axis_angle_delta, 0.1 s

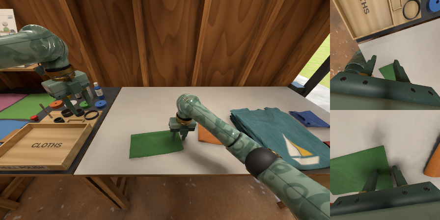R 533 -67 835, -1 10 -99, 13 -99 -10, 42. L 526 315 1036, 1 0 -100, 87 -50 1, 48. Base. Head 0 40. Camera 178 -1 1313, 77 0 -64, 0 -100 0

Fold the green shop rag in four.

right position: -0.1 0.4 -0.6; rotation: 1.00 0.06 -0.01 0.6; gripper: 3.9
left position: 0.2 0.0 -0.1; rotation: 0.00 1.00 0.00 0.5
base: 0.0 0.0 0.0
